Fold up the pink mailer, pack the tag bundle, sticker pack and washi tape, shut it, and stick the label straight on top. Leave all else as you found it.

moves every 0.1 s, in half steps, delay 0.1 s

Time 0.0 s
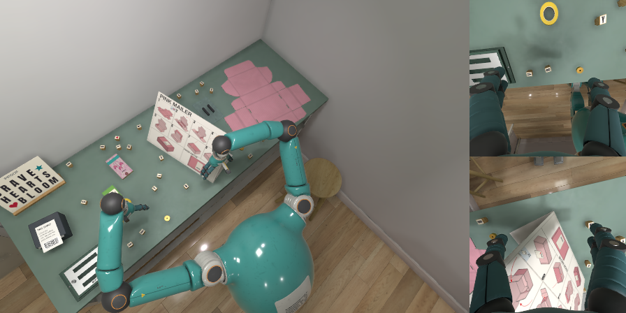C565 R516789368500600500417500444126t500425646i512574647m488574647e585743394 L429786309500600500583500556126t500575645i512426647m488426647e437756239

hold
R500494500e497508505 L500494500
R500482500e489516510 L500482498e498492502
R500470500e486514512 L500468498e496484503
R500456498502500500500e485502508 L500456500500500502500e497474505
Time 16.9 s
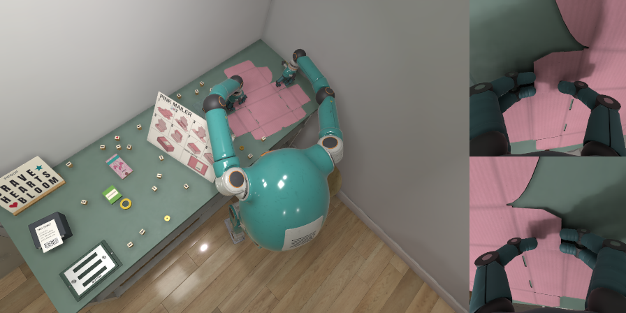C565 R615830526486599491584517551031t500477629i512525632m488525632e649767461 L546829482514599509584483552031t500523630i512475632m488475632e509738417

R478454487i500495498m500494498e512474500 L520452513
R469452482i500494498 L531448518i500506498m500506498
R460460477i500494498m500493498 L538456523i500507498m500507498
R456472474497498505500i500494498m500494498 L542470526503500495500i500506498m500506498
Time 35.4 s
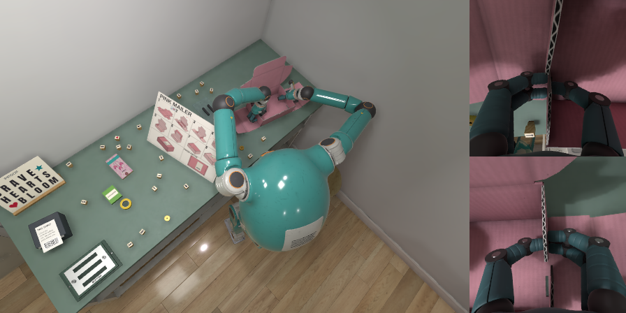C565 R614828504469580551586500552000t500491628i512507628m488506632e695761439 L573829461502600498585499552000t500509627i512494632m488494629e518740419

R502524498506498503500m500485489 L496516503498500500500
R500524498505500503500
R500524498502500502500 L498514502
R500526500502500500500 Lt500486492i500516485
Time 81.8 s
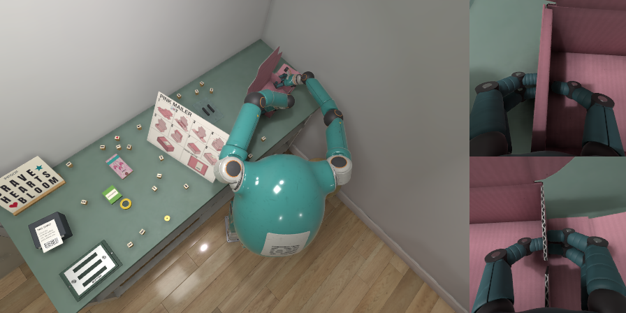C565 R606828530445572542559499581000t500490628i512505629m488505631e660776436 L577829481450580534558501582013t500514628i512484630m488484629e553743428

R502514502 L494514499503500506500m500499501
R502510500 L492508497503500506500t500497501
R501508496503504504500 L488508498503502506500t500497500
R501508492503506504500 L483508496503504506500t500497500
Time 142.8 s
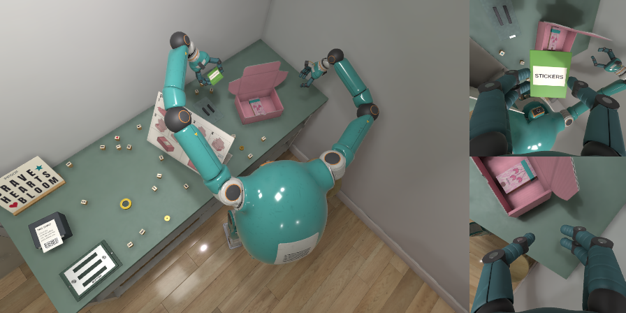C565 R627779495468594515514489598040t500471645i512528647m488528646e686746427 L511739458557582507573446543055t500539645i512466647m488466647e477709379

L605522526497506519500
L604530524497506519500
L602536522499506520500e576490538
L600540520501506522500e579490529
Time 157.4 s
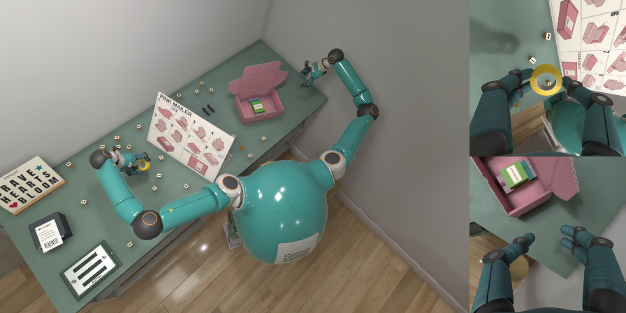C565 R627779495468594515514489598040t500471645i512528647m488528646e686746427 L437781368545584531568445548042t500529645i512471647m488471646e459727292

L559440564532522481500
L559442564534520481500e484518516
L561444564536518481500
L563444564536518483500
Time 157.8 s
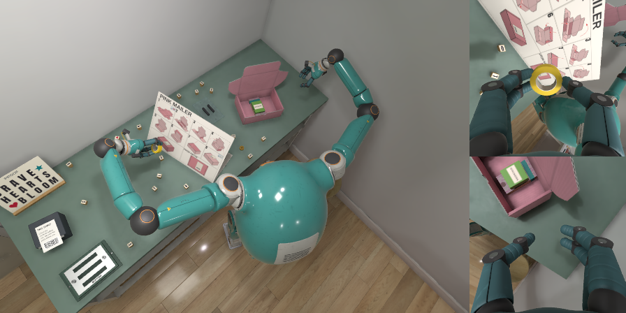C565 R627779495468594515514489598040t500471645i512528647m488528646e686746427 L451767382562568540566428521042t500529645i512471647m488471646e456730296

L565448564534516483500
L570450565534514483500
L570454565534510485500
L572456565535508487500
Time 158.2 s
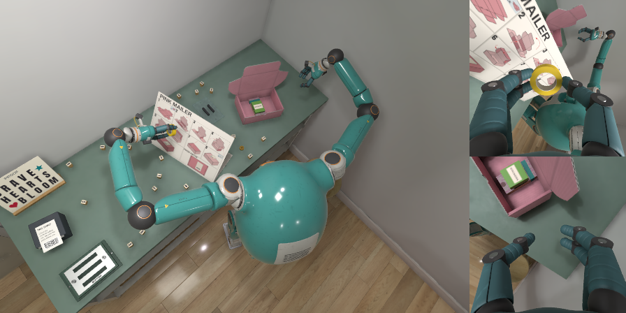C565 R627779495468594515514489598040t500471645i512528647m488528646e686746427 L466754397575547547557418492042t500529645i512471647m488471646e453732301

L576458564533508487500
L578462564531508490500
L580466564531506492500
L581470563529504492500
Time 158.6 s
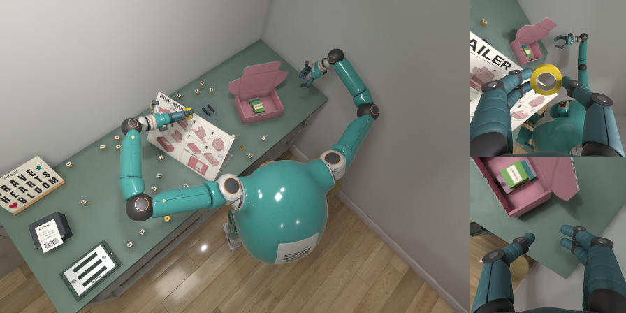C565 R627779495468594515514489598040t500471645i512528647m488528646e686746427 L483744411582528551548419468042t500529645i512471647m488471646e450732308

L585476563527504494500
L585480561524504497500
L587486561520502499500
L589494560518502501500
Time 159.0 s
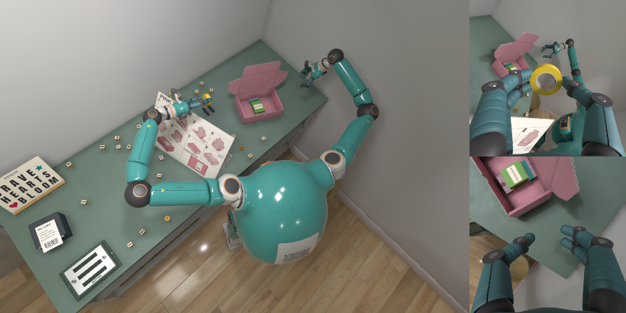C565 R627779495468594515514489598040t500471645i512528647m488528646e686746427 L502738425584514552543425450042t500529645i512471647m488471646e447732320

L589502560515502506500e501490579
L591506560510502511500e508484586
L591514556506502517500
L588524554503500520500
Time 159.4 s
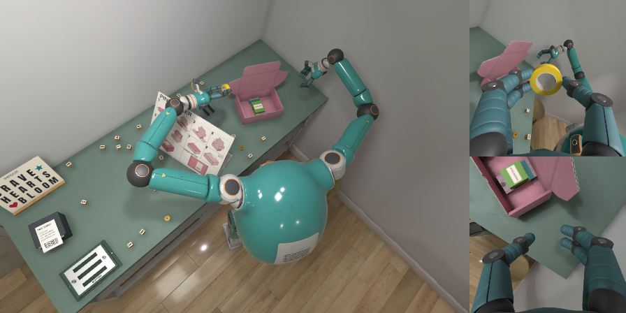C565 R627779495468594515514489598040t500471645i512528647m488528646e686746427 L522738439585512551545433441042t500529645i512471647m488471646e448729338

L588530554497500523500
L586538553494502527500e547452590
L581544547490502532500
L575548544487502534500
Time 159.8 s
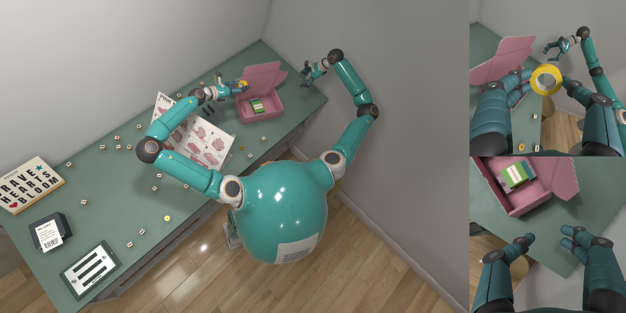C565 R627779495468594515514489598040t500471645i512528647m488528646e686746427 L542745451582528550555442441042t500529645i512471647m488471646e455723358

R500500500 L568550539485502536500
L559550534485502534500
L553550531485500534500
L549552530483500535500e606448552
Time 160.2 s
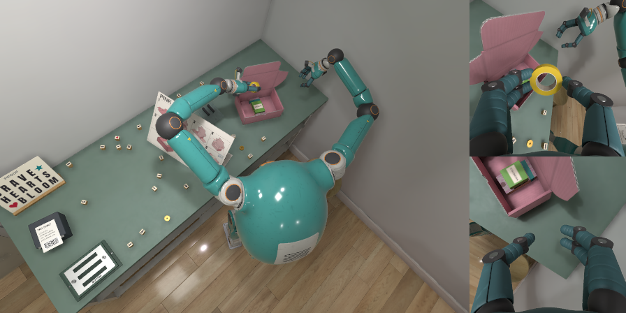C565 R627779495468594515514489598040t500471645i512528647m488528646e686746427 L557757459573553544568452445042t500529645i512471647m488471646e472709374

L544550526482500533500e608460548
L540552525482502533500e599480547
L538552523484502532500e591498548
L533554522482500533500e584516549
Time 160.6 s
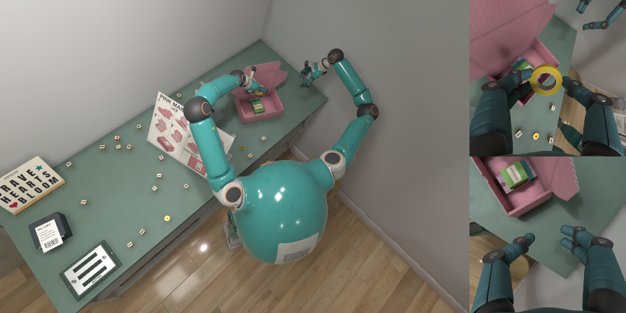C565 R627779495468594515514489598040t500471645i512528647m488528646e686746427 L567769465556575534579464450042t500529645i512471647m488471646e495701386

L531556522482500533500
L531558522482500533500
L529558520482500533500e591544544
L525560519482500533500e585560543
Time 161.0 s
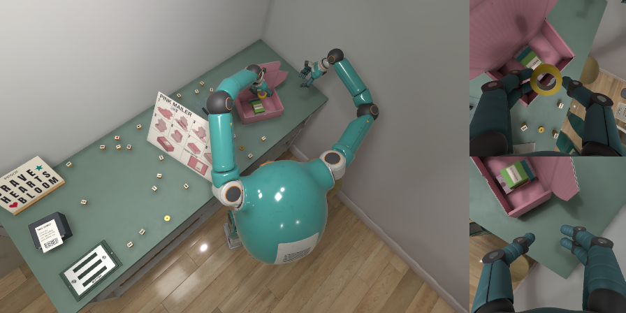C565 R627779495468594515514489598040t500471645i512528647m488528646e686746427 L573782470535591522586478453042t500529645i512471647m488471646e515706396

L519564520482500533500
L517566518484500532500
L512562514487500526500
L508554511491500519500
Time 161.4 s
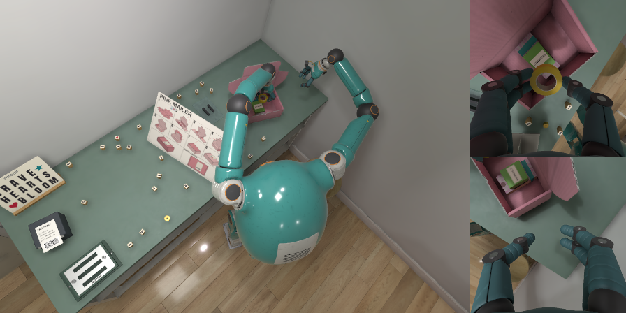C565 R627779495468594515514489598040t500471645i512528647m488528646e686746427 L578796474511599509589494455042t500529645i512471647m488471646e534721405

L501532506495500511500
L500510502499500504500
hold
hold
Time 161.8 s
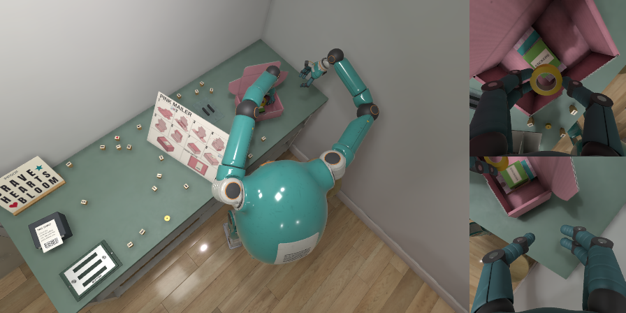C565 R627779495468594515514489598040t500471645i512528647m488528646e686746427 L578804475502600504590500456042t500529645i512471647m488471646e542732407

L497514506502500498500
L494528513504500497500
L492544513504500497500
L495550511504500497500
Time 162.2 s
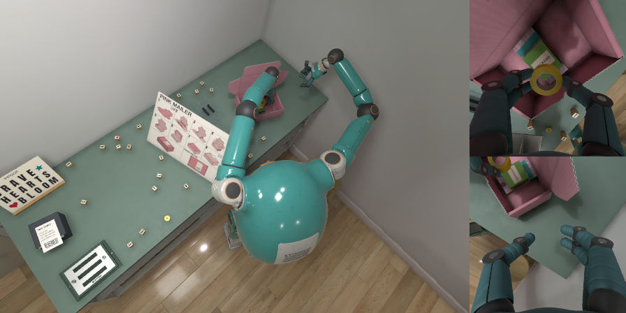C565 R627779495468594515514489598040t500471645i512528647m488528646e686746427 L578807476503600505590500455042t500529645i512471647m488471646e542734408

L497550506
L498544502502500500500
L500534500
L500524500t500491498i500507499m500507499
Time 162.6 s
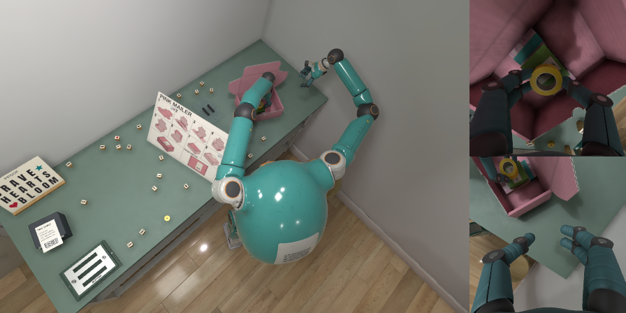C565 R627779495468594515514489598040t500471645i512528647m488528646e686746427 L577817478504600507589500455042t500529645i512471647m488471646e541740409

L500512500t500497500i500502500m500502500
Lt500501500i500499500m500499500
Lt500502500i500498500m500498500
Lt500503500i500497500m500496500
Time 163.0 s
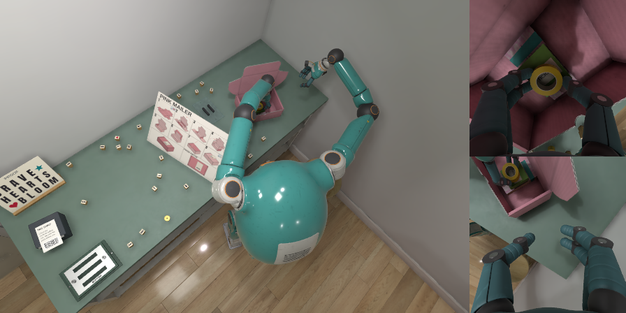C565 R627779495468594515514489598040t500471645i512528647m488528646e686746427 L577820478504600508590500455043t500531646i512470647m488470646e541742409

Lt500504500i500496500m500495500
Lt500510500i500491500m500488501
Lt500511499m500487500
Lt500506499m500488500
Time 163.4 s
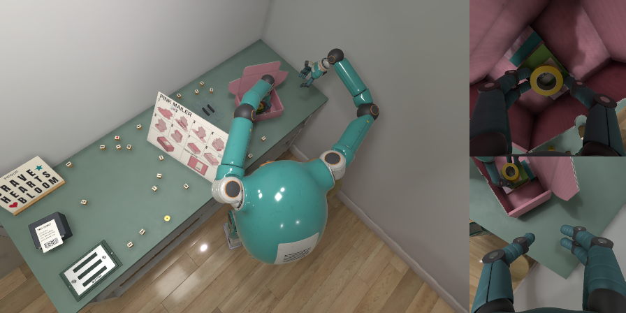C565 R627779495468594515514489598040t500471645i512528647m488528646e686746427 L577820478504600507589500455058t500538646i512464647m488463647e541742409

Lt500501500m500498500
Lm500503500
hold
L498500502
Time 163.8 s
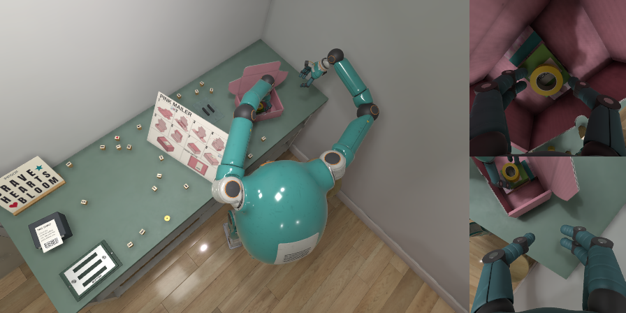C565 R627779495468594515514489598040t500471645i512528647m488528646e686746427 L577821478504600507589500455065t500541646i512461647m488459646e541742409

hold
hold
hold
R489496510 L502478498
R477490523 L501454496t500496500i500504500m500504500
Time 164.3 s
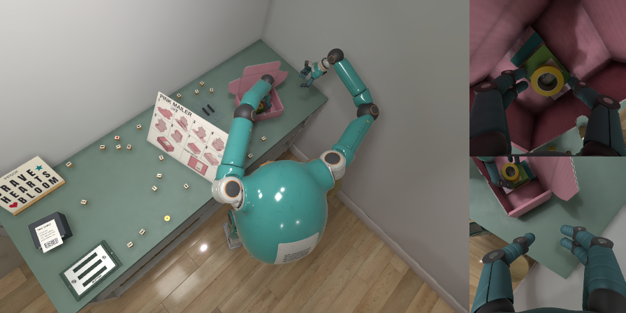C565 R627779495468594515514489598040t500471645i512528647m488528646e686746427 L577821478504600508590500455064t500541646i512460647m488460646e541742410

R463484537500502500500 L495432493502502500500t500488500i500512500m500512500
R454480547 L488420488504504499500t500497500i500503500m500502500
R449476552 L469414482506508501500t500498500i500502500m500502500
R449476552502502500500 L450416475508510503500t500498500i500501500m500501500
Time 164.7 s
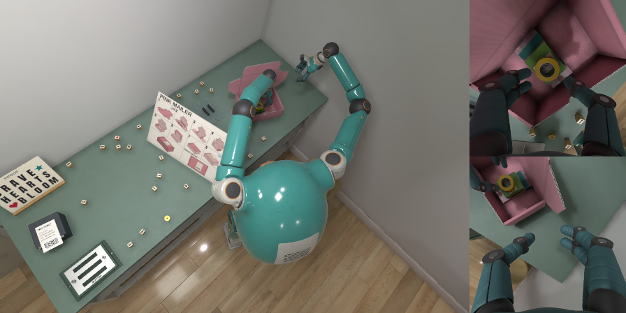C565 R620776503468594515515489598040t500471645i512528647m488528646e676746434 L576807476504599509589501454050t500534646i512467647m488467647e538730408

R459482540 L438422474510510503500t500494499i500505499m500505500
R471488526 L431424479510512503500t500497500i500504500m500503500e422428464
R488494514500502500500 L425430486510514503500t500499500i500501500m500501500e418446465
L421434495512514500500t500495499i500504499m500504499
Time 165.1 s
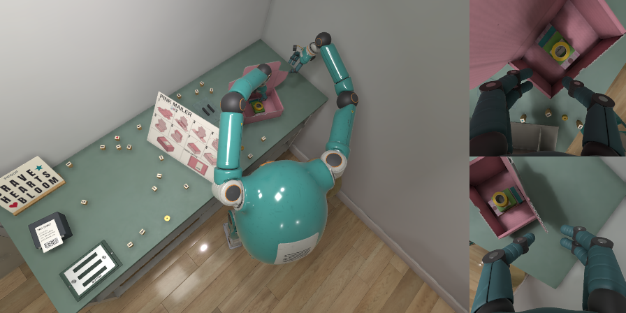C565 R611772511468594516516489598040t500471645i512528647m488528646e661743439 L563789471503599517585507447045t500531645i512469647m488469647e523711400

L416442508512516496500t500498500i500502500m500503500
R500500500 L414450520511518492500t500497500i500503500m500503500
L414466538511518490500t500501500i500500501
L420480551511516492500
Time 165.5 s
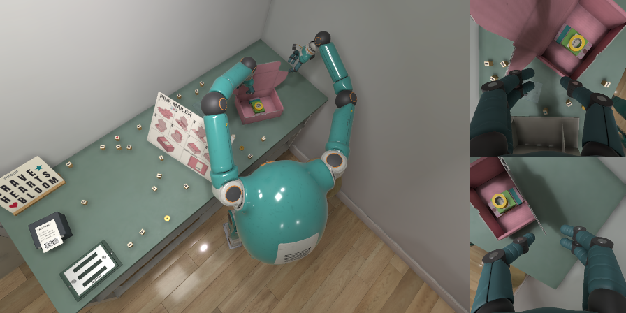C565 R610772512468594516516489598040t500471645i512528647m488528646e660743440 L545776473508596526578510438040t500529645i512472646m488471646e505705393

L438490549507512495500t500501500
L459496540506508497500
L481500521504504499500
hold
